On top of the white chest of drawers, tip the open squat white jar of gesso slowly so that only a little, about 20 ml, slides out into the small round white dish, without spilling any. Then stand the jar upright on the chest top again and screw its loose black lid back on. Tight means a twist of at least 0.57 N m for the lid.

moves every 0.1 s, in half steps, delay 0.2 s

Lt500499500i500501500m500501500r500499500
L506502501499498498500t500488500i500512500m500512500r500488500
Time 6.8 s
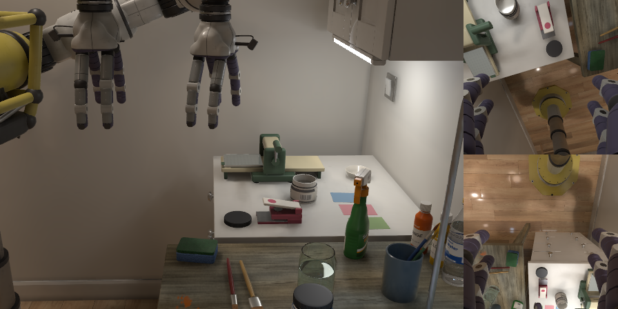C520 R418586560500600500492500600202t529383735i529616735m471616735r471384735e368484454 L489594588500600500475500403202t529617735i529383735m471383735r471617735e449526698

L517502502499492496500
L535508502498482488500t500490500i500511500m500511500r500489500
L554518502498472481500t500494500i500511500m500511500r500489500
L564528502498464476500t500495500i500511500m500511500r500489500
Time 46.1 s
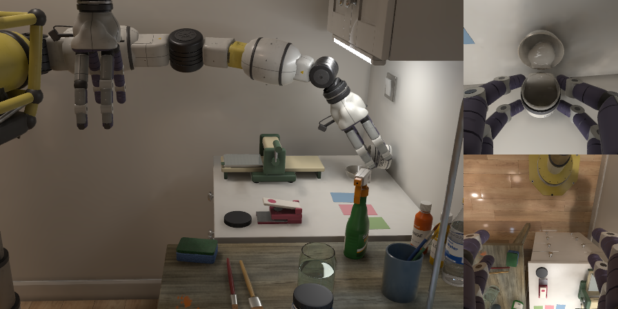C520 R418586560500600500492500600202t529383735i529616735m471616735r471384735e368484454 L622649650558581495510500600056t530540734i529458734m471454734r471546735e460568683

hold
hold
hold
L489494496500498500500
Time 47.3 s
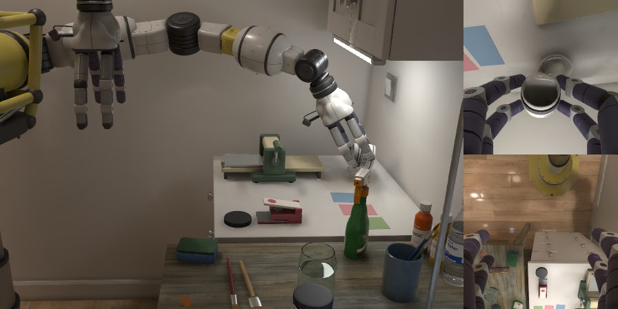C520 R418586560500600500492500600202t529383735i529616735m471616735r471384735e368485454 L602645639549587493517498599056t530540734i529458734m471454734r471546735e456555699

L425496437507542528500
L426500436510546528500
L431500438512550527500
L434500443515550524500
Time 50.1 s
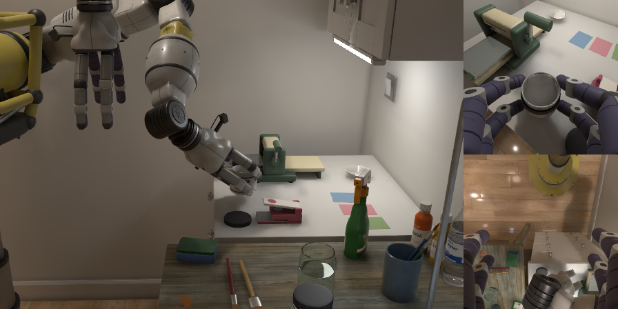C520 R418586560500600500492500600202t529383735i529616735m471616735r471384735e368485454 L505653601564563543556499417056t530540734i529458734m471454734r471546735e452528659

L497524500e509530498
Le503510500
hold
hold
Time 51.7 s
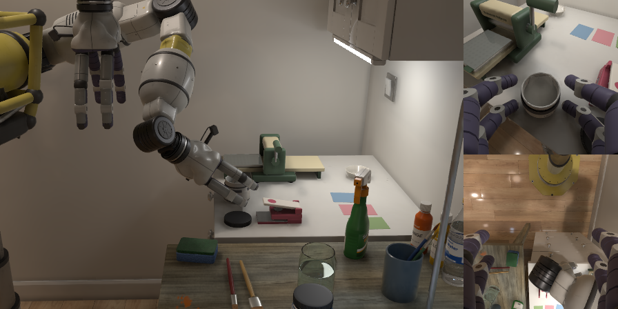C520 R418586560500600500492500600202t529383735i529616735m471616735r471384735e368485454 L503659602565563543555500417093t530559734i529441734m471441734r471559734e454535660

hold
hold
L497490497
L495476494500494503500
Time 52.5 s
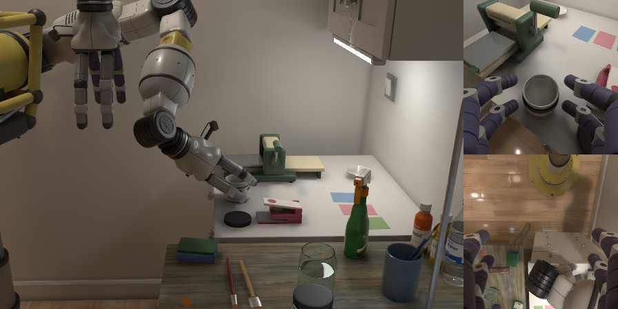C520 R418586560500600500492500600202t529383735i529616735m471616735r471384735e368484455 L502652600557567548565499424092t530559734i529441734m471441734r471559734e453533659

L512468467473420514500
L513476469471422511500e506528485
L511480473471422506500e506526498
L510484474472424500500
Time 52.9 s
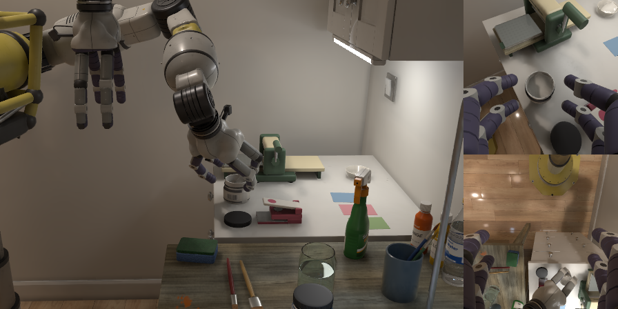C520 R418586560500600500492500600202t529383735i529616735m471616735r471384735e368484455 L501645593518581555595500469092t530559735i529441734m471441734r471559734e454540654

L511488473471422496500
L511492473472422492500
L508492472473422489500
L507494471476422486500
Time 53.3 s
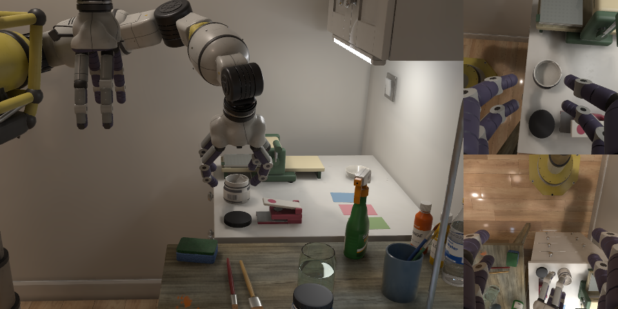C520 R418586560500600500492500600202t529383735i529616735m471616735r471384735e368484454 L502642587490591539597500526092t530559735i529441734m471441734r471559734e456544657

L506494466476420484500
L505498465480420483500t500497500i500503500m500504500r500497500
L505498462483420480500t500496500i500506500m500506500r500494500e496478552
L505502459485422479500t500497500i500503500m500503500r500497500e495472541
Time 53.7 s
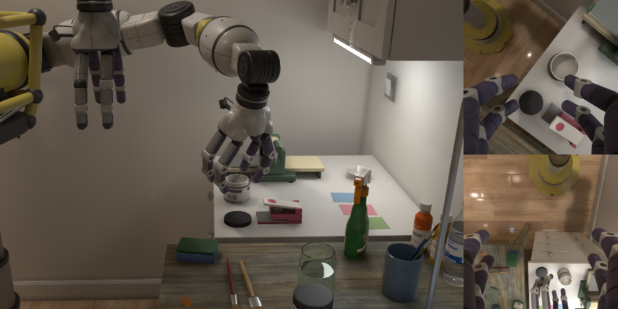C520 R418586560500600500492500600202t529383735i529616735m471616735r471384735e368484454 L503641579484597516566499575092t530559735i529441734m471441734r471559734e457544668

L505506459488428479500t500494499i500508499m500508499r500492499
L503514463492438481500t500501500i500499500m500499500r500501500
L502518475494458487500t500501500
L503520487496478493500
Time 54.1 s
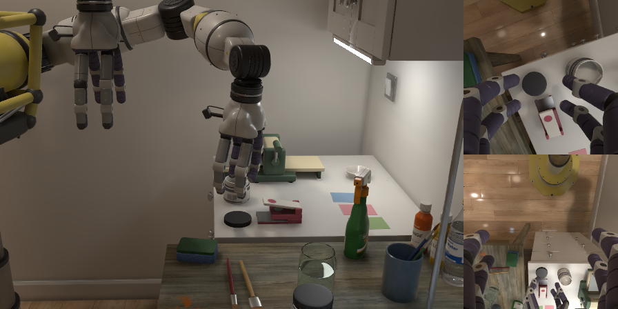C520 R418586560500600500492500600202t529383735i529616735m471616735r471384735e368484454 L505642570495600502516499599080t530553734i529448734m471448734r471552734e456538672

L502514496
L502506499497498500500
L500500500
hold
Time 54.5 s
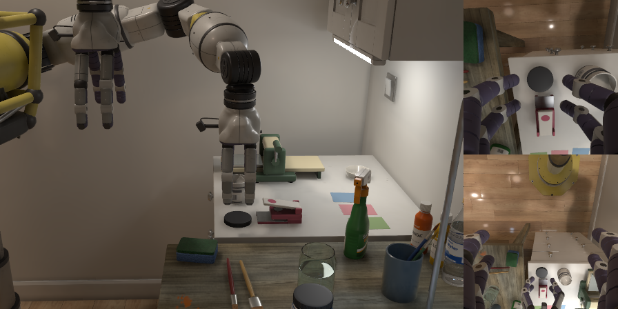C520 R418586560500600500492500600202t529383735i529616735m471616735r471384735e368484454 L505645567500600501501499600085t530555734i529445734m471444734r471555734e456538672

L500502500
L500514500
L500530500
L501556502
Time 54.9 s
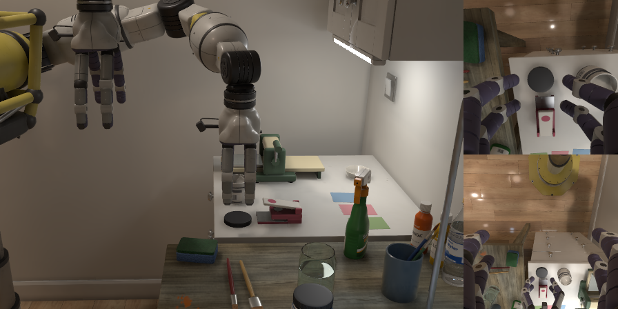C520 R418586560500600500492500600202t529383735i529616735m471616735r471384735e368484454 L505646567500600500501500600085t530555734i529445734m471444734r471555734e456539672

L501574502
L500570500
L500552500
L500534500
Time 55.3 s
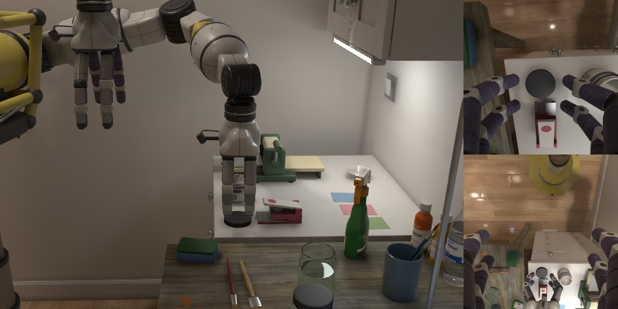C520 R418586560500600500492500600202t529383735i529616735m471616735r471384735e368484454 L505658567499600500501500600085t530555734i529444734m471444734r471555734e457546671

L500522500
L500514500
hold
hold
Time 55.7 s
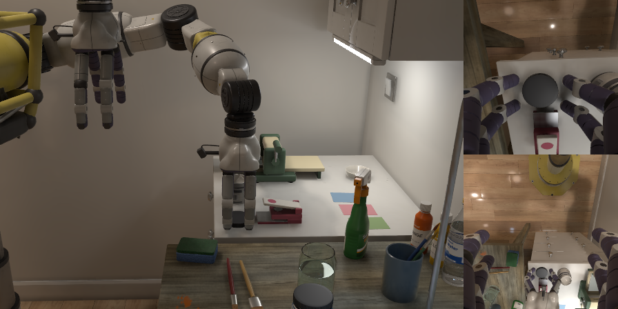C520 R418586560500600500492500600202t529383735i529616735m471616735r471384735e368484454 L505665567500600500501500600085t530555734i529444734m471444734r471555734e458548670

Lt500494500i500506500m500505500r500494500
Lt500488500i500512500m500512500r500488500
Lt500488500
Lt500488500i500512500m500512500r500488500
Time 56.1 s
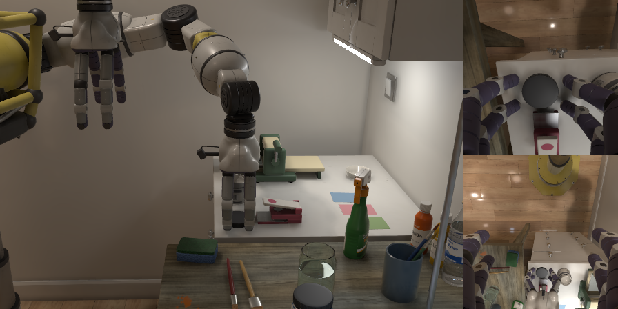C520 R418586560500600500492500600202t529383735i529616735m471616735r471384735e368484454 L505665567500600500501500600080t530552734i529446734m471447734r471554734e458548671

Lt500488500i500512500m500512500r500488500
Lt500495500i500512500m500511500r500489500
Li500503499m500502499r500499499
Lt500493497i500509497m500509497r500494497
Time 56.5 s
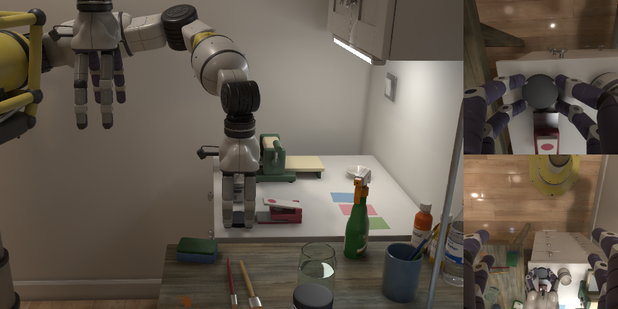C520 R418586560500600500492500600202t529383735i529616735m471616735r471384735e368484454 L505665567500600500501500600054t530539735i529459735m471460735r471539734e458548671

Lt500487495i500516494m500516494r500486495
Lt500486495i500518494m500518494r500483495
Li500517495m500517495r500485496
hold
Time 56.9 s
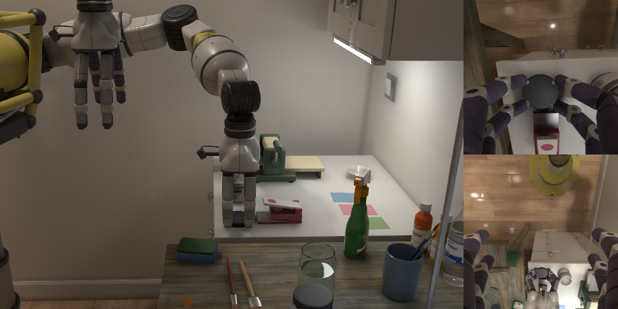C520 R418586560500600500492500600202t529383735i529616735m471616735r471384735e368484454 L505665567500600500501500600051t530538734i529461734m471462734r471538733e458548671

Lt499487497
hold
hold
R511506501500498500500t500512500i500488500m500488500r500512500 L502490499500500500500
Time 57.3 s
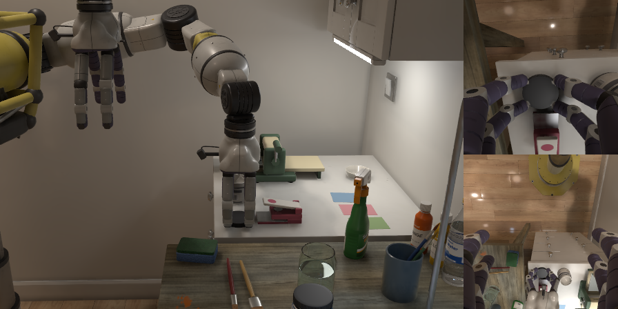C520 R418586560500600500492500600202t529383735i529616735m471616735r471384735e368484454 L505665567500600500501500600051t530538734i529461733m471462733r471538733e458548671

R527514501502494499500 L500474500
R547526503505476493500t500510500i500489500m500489500r500511500 L501444502
R559532503509458485500t500506499i500490499m500490499r500510499 L499422508499498498500
R558536504512444480500t500505500i500489500m500489500r500511500 L501416536499488493500
